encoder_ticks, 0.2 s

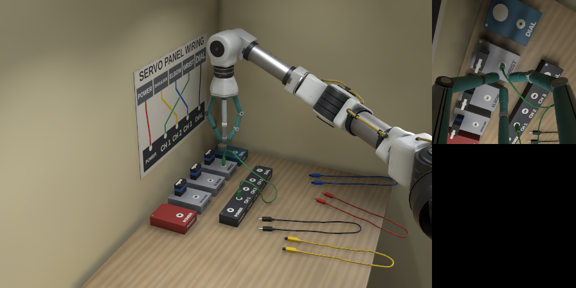R joints 101 60 -54 47 -116 114 -2, 632 -598 887, -3 2 -100, -95 30 3, 18, tips 0 -15 200, 13 8 199, -14 7 199. Torso joints 170. Base. Camera 354 782 1587, 19 -87 -46, -98 -22 1
3196,2731,1439,2579,732,3346,2029,18,0,-15,200,13,8,199,-14,7,199,170,0,0,2048

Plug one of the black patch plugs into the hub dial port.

3219,2724,1435,2569,721,3361,2023,18,0,-16,199,13,8,199,-14,7,199,170,0,0,2048
